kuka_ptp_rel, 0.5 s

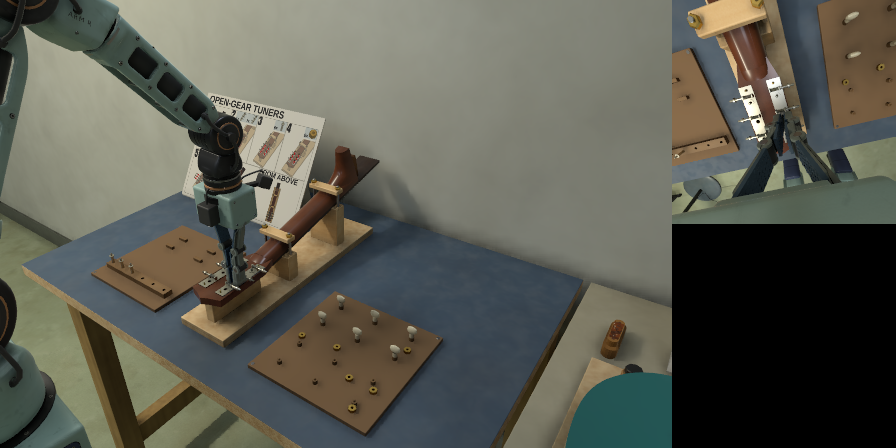R joints -28 29 -19 112 14 41 -5, 469 100 100, 1 1 -100, 10 -99 -1, 5. Torso joints 405. Base. Camera -5 -602 672, 64 59 -50, 67 -74 -2

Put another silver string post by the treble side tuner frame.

PTP_REL {A1 -0.51, A2 -1.56, A3 -0.54, A4 -0.36, A5 -0.84, A6 1.82, A7 0.72}
GRIP(14.0)
